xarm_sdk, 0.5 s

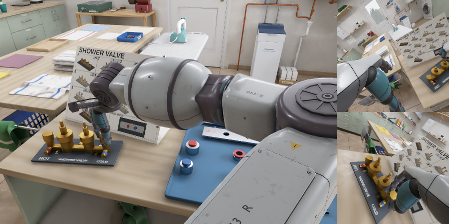R 751 3 74, 0 0 -100, 77 64 0, 26, tips 21 34 153, 34 80 155, 9 80 154. L 673 348 315, 0 0 -100, -100 0 0, 119, tips 21 14 152, 30 -130 154, 6 -130 154. Camera 165 -341 547, 84 19 -51, 22 -98 -1
right.set_servo_cartesian([751.3, 2.7, 74.3, -180.0, 0.2, 129.4])
right.set_gripper_position(182)
right.move_thumb(21.2, 34.1, 153.2)
right.move_index(33.6, 80.0, 154.9)
right.move_middle(9.1, 80.1, 154.4)
left.set_servo_cartesian([673.5, 348.4, 314.5, -180.0, 0.0, -90.0])
left.set_gripper_position(850)
left.move_thumb(21.5, 13.7, 151.9)
left.move_index(29.9, -129.6, 153.6)
left.move_middle(5.8, -130.1, 154.5)

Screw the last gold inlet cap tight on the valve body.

right.set_servo_cartesian([750.3, 4.2, 73.3, -180.0, 0.0, 101.6])
right.set_gripper_position(49)
right.move_thumb(23.6, 60.9, 145.2)
right.move_index(31.7, 65.8, 150.9)
right.move_middle(8.3, 67.9, 150.0)
left.set_servo_cartesian([673.4, 348.6, 314.5, -180.0, 0.0, -90.0])
